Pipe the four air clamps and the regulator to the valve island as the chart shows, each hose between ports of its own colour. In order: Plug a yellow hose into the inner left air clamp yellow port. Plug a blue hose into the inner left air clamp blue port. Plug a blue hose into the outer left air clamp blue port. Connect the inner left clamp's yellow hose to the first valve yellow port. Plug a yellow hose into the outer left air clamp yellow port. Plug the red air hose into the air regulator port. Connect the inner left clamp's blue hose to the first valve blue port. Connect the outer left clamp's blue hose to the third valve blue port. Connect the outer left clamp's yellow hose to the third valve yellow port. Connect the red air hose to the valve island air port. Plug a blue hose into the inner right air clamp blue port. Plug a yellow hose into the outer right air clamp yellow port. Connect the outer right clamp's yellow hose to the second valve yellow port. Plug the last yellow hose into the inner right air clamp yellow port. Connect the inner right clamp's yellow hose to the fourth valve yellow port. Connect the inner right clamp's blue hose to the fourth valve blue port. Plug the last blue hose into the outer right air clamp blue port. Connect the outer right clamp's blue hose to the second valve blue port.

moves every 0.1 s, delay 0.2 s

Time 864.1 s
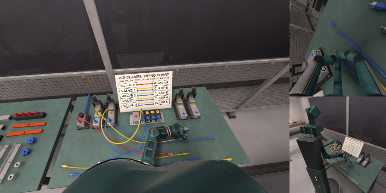C551 R570689324577562517440579487000t500501647i509505651m490506650e497650251 E466551

hold
hold
hold
hold
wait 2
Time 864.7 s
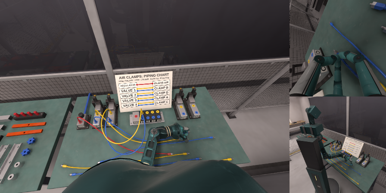C551 R570689324577562517440579487000t500501647i509505651m490505650e497650251 E466551

hold
Rt500496502i495497497m505497498
Rt500507495i480488486m519489487
R500497500t500518487i468482472m531482473
R500492500t500522483i465480467m534480468
R498487501500500501500
R495482503499500504500
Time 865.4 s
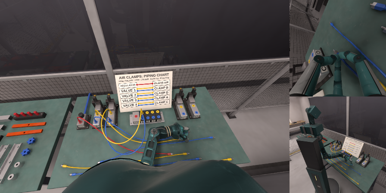C551 R570687324577562517440579487000t500501647i509505651m490506651e497650250 E466551

R491480507498501509500
R485481512496502515500t500519485
R478485516494503522500
R473490520493503528500
